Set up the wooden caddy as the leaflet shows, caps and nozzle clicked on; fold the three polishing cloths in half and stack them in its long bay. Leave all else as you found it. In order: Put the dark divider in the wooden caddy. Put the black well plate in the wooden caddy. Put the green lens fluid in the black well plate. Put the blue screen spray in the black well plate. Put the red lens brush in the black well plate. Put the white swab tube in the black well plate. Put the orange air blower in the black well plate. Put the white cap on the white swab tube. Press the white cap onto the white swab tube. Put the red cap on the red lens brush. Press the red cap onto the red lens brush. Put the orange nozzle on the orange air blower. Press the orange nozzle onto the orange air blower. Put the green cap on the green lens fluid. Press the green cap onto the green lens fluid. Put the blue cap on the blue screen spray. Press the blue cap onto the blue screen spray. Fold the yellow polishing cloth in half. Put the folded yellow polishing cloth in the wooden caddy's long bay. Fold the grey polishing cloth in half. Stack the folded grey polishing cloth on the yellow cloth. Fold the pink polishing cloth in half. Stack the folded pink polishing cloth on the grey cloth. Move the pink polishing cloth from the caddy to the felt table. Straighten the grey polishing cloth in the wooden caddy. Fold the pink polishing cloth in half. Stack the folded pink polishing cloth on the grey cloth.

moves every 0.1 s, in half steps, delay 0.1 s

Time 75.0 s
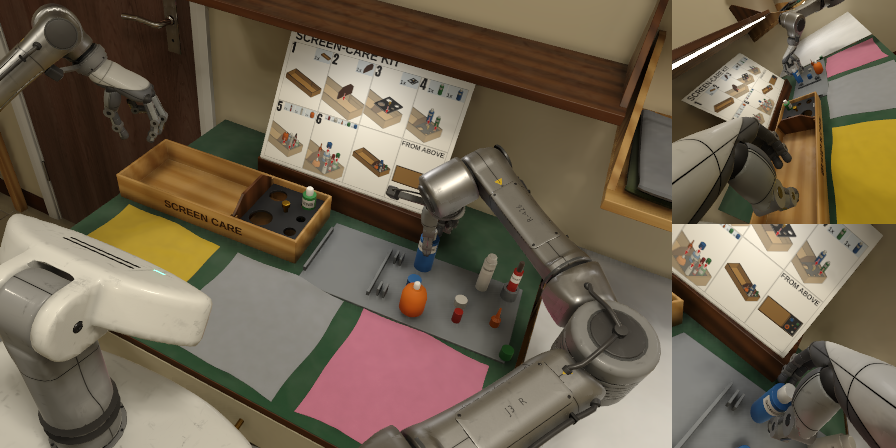C541 R565678452501600500539500592046t514520634i525582636m507582635r489544572e595630350 L415652487500600499401500487035t514475634i525424635m507424635r489457571e345641424

Ri500495500
Rt501503500i500494500m500496500
Rt501503500i500494500m500496500
Rt501504500i500494500m500496500
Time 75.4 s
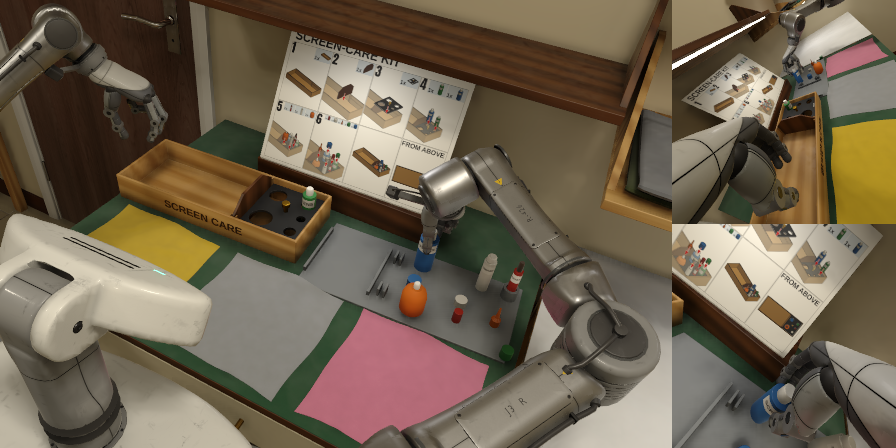C541 R565678452501600500539500592036t514524634i525576636m506577635r489544572e595630350 L415652487500600499401500487035t514475634i525424635m507424635r489457571e345641424

Rt500499500i500499500m500496500
Rm500495500
Rt500502500i500497499m501500500
Rt501510498i500494498m500499499r500500499
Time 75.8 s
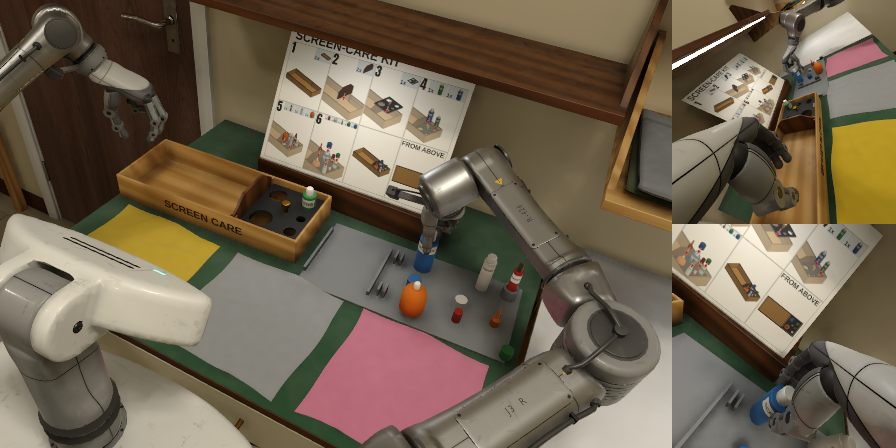C541 R565678452501600500539500592034t514523634i525574636m506572635r489544572e595630350 L415652487500600499401500487035t514475634i525424635m507424635r489457571e345641424

Rt502516497i499492498m500497498r500500497
Rt501514497m500495498
Rt501513498r500500497
Rt501512498r500500497
